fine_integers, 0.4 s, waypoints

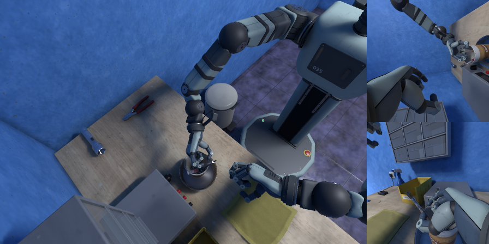R 641 -100 142, 5 85 -52, 99 2 13, 12, tips 14 22 91, 14 56 92, 6 37 62, -8 34 55. L 674 27 317, 71 -36 -61, 22 93 -29, 21, tips 13 -16 91, 13 -63 92, 6 -37 62, -8 -34 55. Camera 810 54 896, -26 -39 -88, -72 69 -9
64123,-10043,14161,-15497,-17053,-10057,1168,1446,2220,9079,1446,5624,9184,564,3672,6216,-825,3396,5527,67438,2669,31747,1071,22575,-4554,2125,1345,-1587,9074,1349,-6278,9186,554,-3665,6244,-832,-3403,5520

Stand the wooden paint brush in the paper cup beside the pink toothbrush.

63790,-12708,17112,-15540,-17022,-10079,1188,1453,2202,9072,1444,5728,9183,565,3686,6197,-827,3398,5494,67445,2670,31737,1075,22578,-4546,2184,1345,-1620,9124,1358,-6229,9158,555,-3669,6216,-832,-3355,5476
